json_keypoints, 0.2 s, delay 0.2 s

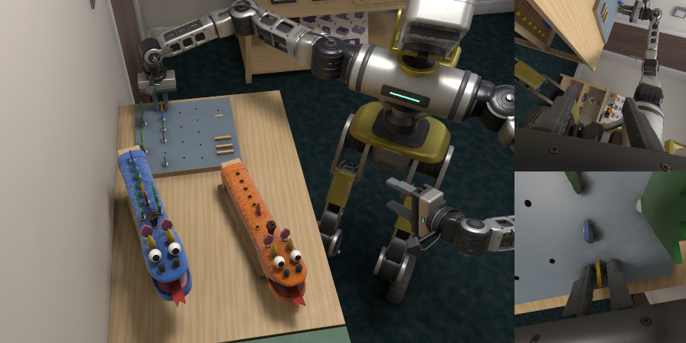R 168 -716 38, 0 0 -100, 58 -81 0, 18. L 329 57 202, -44 -84 -31, -15 -27 95, 56. Base. Camera 1109 83 1107, -59 -28 -76, -44 90 1
{"right": {"points": [168.0, -716.3, 158.5, 157.4, -700.9, 38.4, 179.6, -731.7, 38.5]}, "left": {"points": [381.8, 158.0, 239.1, 323.2, 46.6, 238.5, 334.4, 67.0, 166.2]}, "base": [0.0, 0.0, 0.000]}

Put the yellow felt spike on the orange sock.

{"right": {"points": [167.8, -716.3, 158.2, 162.4, -708.3, 38.1, 174.1, -724.5, 38.2]}, "left": {"points": [381.6, 158.2, 239.1, 323.0, 46.8, 238.5, 334.3, 67.1, 166.2]}}
